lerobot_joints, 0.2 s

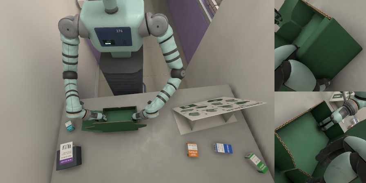R joints 29 23 -19 89 91 -99 -37, 465 -122 896, 16 -1 -99, -5 100 -2, 35, tips 11 16 105, 18 65 106, 2 63 106. L joints 33 34 -46 83 91 -66 -36, 434 113 815, 5 2 -100, -10 100 1, 7, tips 13 -32 102, 21 -51 104, 3 -52 104. Torso joints 340. Base. Camera 648 152 1713, -43 -4 -90, -1 100 -4
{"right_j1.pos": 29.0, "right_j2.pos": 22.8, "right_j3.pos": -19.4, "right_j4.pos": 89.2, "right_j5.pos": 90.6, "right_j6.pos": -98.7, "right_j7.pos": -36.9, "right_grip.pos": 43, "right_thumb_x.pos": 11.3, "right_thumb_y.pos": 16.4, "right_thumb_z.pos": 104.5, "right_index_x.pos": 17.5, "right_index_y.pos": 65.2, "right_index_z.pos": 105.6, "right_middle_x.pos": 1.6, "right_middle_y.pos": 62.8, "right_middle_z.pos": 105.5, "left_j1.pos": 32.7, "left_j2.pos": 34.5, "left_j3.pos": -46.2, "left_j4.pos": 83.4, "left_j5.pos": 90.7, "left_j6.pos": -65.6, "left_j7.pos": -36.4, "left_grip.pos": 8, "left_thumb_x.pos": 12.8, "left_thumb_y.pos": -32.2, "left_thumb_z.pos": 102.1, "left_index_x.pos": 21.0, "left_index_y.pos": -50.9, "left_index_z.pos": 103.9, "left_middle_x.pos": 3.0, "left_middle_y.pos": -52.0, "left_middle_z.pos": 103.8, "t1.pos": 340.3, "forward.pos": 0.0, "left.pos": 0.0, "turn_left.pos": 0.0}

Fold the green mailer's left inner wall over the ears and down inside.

{"right_j1.pos": 27.8, "right_j2.pos": 25.4, "right_j3.pos": -17.6, "right_j4.pos": 89.5, "right_j5.pos": 94.1, "right_j6.pos": -100.3, "right_j7.pos": -38.0, "right_grip.pos": 65, "right_thumb_x.pos": 12.6, "right_thumb_y.pos": 6.9, "right_thumb_z.pos": 104.5, "right_index_x.pos": 17.5, "right_index_y.pos": 72.0, "right_index_z.pos": 105.5, "right_middle_x.pos": 3.2, "right_middle_y.pos": 71.5, "right_middle_z.pos": 105.4, "left_j1.pos": 33.1, "left_j2.pos": 31.9, "left_j3.pos": -47.5, "left_j4.pos": 83.8, "left_j5.pos": 87.0, "left_j6.pos": -64.3, "left_j7.pos": -33.3, "left_grip.pos": 1, "left_thumb_x.pos": 15.8, "left_thumb_y.pos": -56.0, "left_thumb_z.pos": 90.1, "left_index_x.pos": 16.8, "left_index_y.pos": -36.3, "left_index_z.pos": 97.0, "left_middle_x.pos": 3.6, "left_middle_y.pos": -41.7, "left_middle_z.pos": 98.9, "t1.pos": 340.1, "forward.pos": 0.0, "left.pos": 0.1, "turn_left.pos": 0.0}
